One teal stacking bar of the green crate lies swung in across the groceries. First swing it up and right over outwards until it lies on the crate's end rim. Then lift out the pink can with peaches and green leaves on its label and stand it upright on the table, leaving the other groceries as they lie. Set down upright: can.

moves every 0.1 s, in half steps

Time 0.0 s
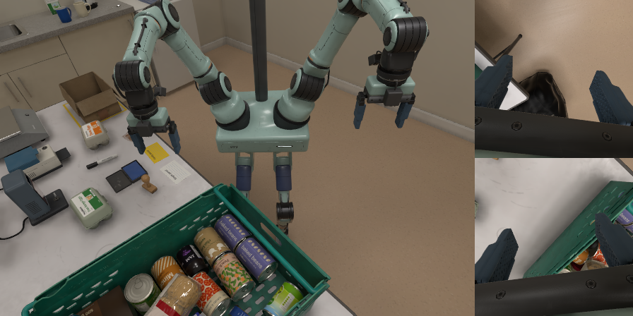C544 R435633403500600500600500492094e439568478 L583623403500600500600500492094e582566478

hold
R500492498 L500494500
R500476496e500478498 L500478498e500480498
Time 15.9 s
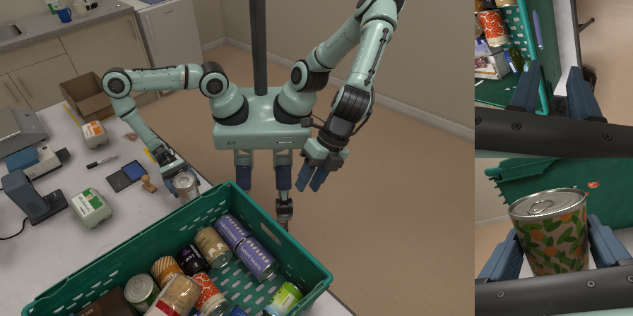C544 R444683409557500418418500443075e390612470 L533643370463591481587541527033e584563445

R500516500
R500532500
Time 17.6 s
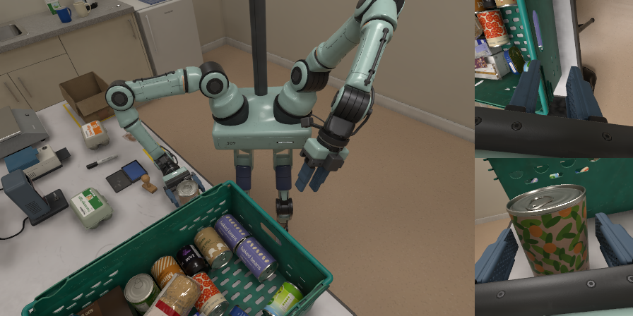C544 R444694409557500418418500443094e389623469 L533643370463591481587541527033e584563445

R475464535
R461436555
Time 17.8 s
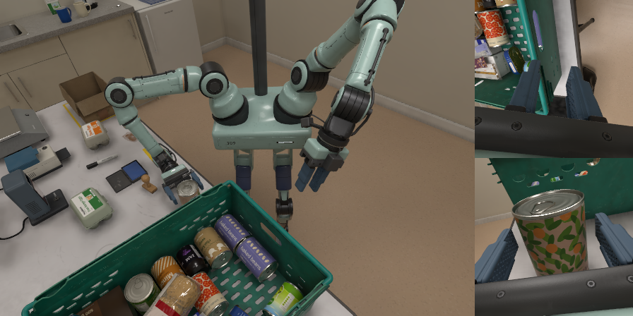C544 R442692412557500418418500443094e389621470 L533643370463591481587541527033e584563445

R452410567
R457386565
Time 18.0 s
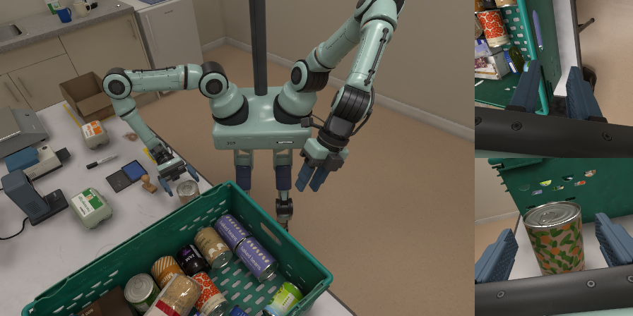C544 R438685417557501418418500443094e389614473 L533643370463591481587541527033e584563445

R465372553
R473376539
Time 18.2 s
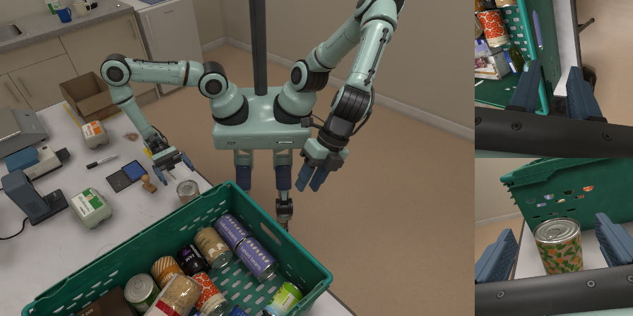C544 R435675421557501418418500443094e391604477 L533643370463591481587541527033e584563445

R481392530
R488426520
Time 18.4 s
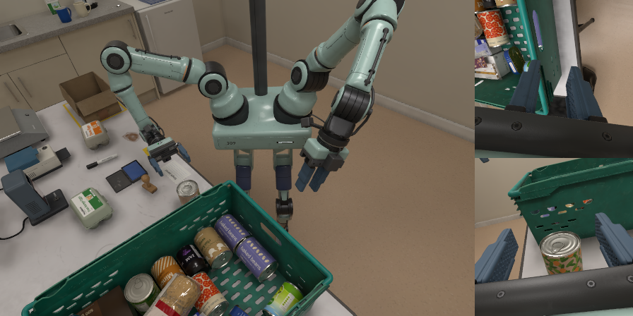C544 R434667423557501418418500443094e394594479 L533643370463591481587541527033e584563445

R494458510498500500500
hold
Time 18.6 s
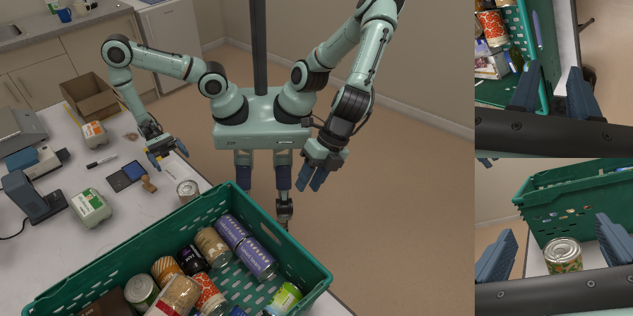C544 R433664424557501418418500443094e397589480 L533643370463591481587541527033e584563445

hold
hold
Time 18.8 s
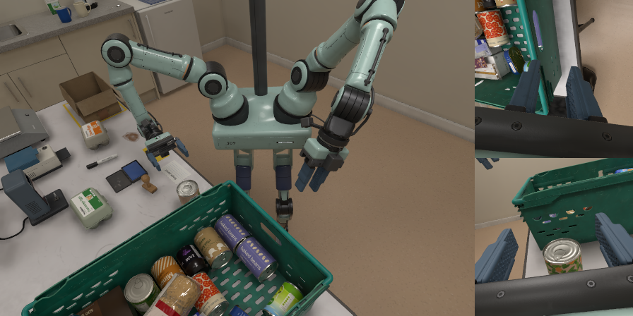C544 R433664424557500418418500443094e397589480 L533643370463591481587541527033e584563445

hold
hold
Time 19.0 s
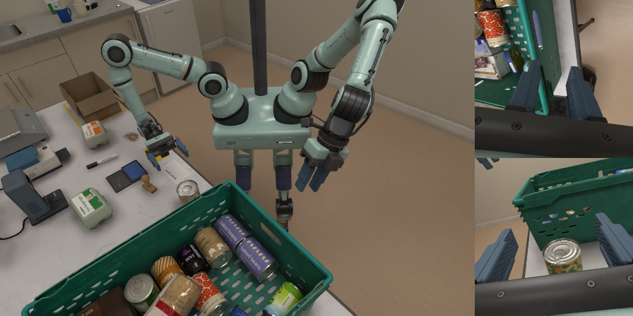C544 R433664424557500418418500443094e397589480 L533643370463591481587541527033e584563445

hold
hold
